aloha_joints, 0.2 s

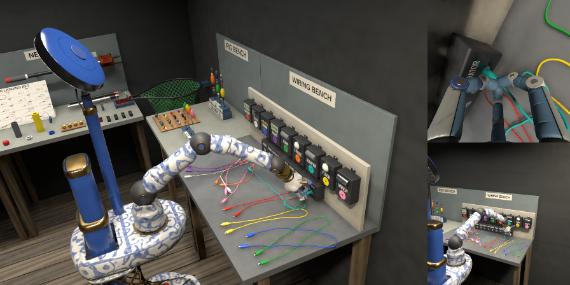R joints 12 49 -13 71 39 33 135, 745 -193 865, 57 -1 -82, -82 1 -57, 0, tips 0 -8 132, 9 1 135, -7 2 136. Torso joints 440. Base. Camera -45 -1334 1930, 28 83 -49, 92 -37 -10
[0.205, 0.852, -0.235, 1.238, 0.673, 0.569, 2.358, 0.00, 0.000, -0.008, 0.132, 0.009, 0.001, 0.135, -0.007, 0.002, 0.136, 0.440, 0.000, 0.000, 0.000]

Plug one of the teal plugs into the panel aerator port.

[0.205, 0.852, -0.235, 1.238, 0.673, 0.569, 2.358, 0.00, 0.000, -0.008, 0.129, 0.002, 0.001, 0.127, -0.001, 0.000, 0.127, 0.440, 0.000, 0.000, 0.000]
